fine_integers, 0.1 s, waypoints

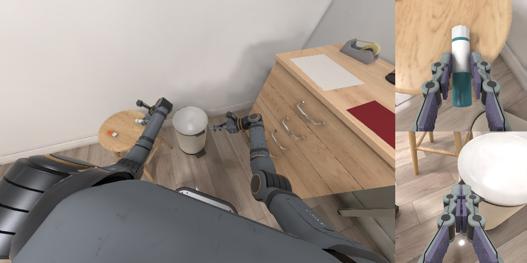R 543 76 473, -9 85 -52, 99 11 0, 0. L 462 474 475, -8 70 -71, 99 11 0, 24. Camera 119 23 1103, 50 17 -85, 32 -95 0
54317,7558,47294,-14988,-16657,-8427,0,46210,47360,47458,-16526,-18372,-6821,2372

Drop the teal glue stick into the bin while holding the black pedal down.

54309,7561,47360,-14988,-16655,-8425,37,47086,45936,51725,-18740,-16728,-7812,1840
